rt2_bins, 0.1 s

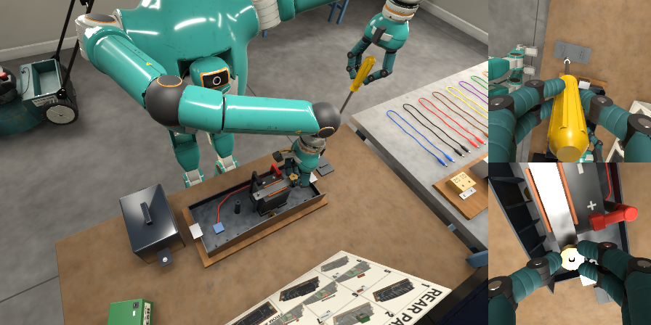R 482 100 156, -2 0 -100, -97 24 2, 14, tips 0 -16 145, 12 15 146, -12 16 146. L 391 317 364, 0 0 -100, 99 16 0, 13, tips 0 16 145, 12 -12 145, -12 -16 146. Base. Camera 706 -221 742, -47 30 -83, 47 88 6

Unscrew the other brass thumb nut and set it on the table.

0 128 128 128 127 128 167 255 128 124 130 128 131 129 128 131 129 128 128 128 128 128 128 255 128 128 128 128 128 128 128 128 128 128 128 128
